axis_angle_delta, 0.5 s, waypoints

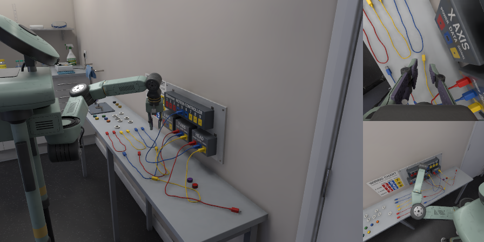R 668 212 150, 10 24 -97, 92 -38 0, 28. Base. Camera 212 -1123 678, 39 86 -34, 91 -41 1

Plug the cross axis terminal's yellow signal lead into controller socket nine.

position: 0.3 0.3 -9.2; rotation: -0.08 0.00 1.00 4.5
